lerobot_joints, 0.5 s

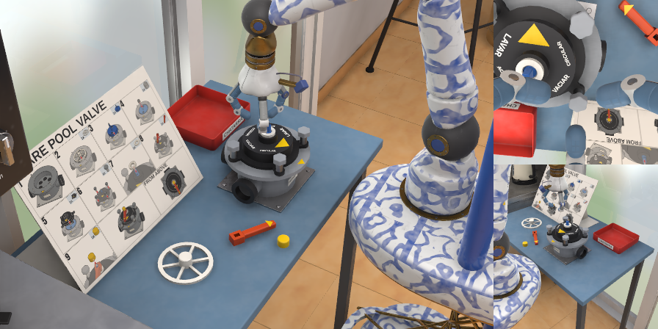R joints 9 10 29 109 -5 63 -45, 436 112 210, 0 0 -100, 39 92 0, 40, tips 0 -31 133, 23 13 132, -23 13 131. Torso joints 489. Base. Camera -188 1262 1195, 38 -66 -64, -87 -49 0
{"j1.pos": 9.4, "j2.pos": 9.8, "j3.pos": 28.9, "j4.pos": 108.5, "j5.pos": -5.5, "j6.pos": 62.9, "j7.pos": -45.2, "grip.pos": 28, "thumb_x.pos": 0.0, "thumb_y.pos": -30.9, "thumb_z.pos": 133.5, "index_x.pos": 23.0, "index_y.pos": 13.4, "index_z.pos": 131.6, "middle_x.pos": -23.4, "middle_y.pos": 13.4, "middle_z.pos": 131.3, "t1.pos": 489.0, "forward.pos": 0.0, "left.pos": 0.0, "turn_left.pos": 0.0}

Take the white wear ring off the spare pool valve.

{"j1.pos": 13.8, "j2.pos": 9.7, "j3.pos": 25.1, "j4.pos": 109.4, "j5.pos": -4.6, "j6.pos": 62.1, "j7.pos": -46.3, "grip.pos": 31, "thumb_x.pos": 0.0, "thumb_y.pos": -30.0, "thumb_z.pos": 133.0, "index_x.pos": 25.1, "index_y.pos": 15.1, "index_z.pos": 132.6, "middle_x.pos": -25.6, "middle_y.pos": 14.8, "middle_z.pos": 132.3, "t1.pos": 489.0, "forward.pos": 0.0, "left.pos": -0.1, "turn_left.pos": 0.0}
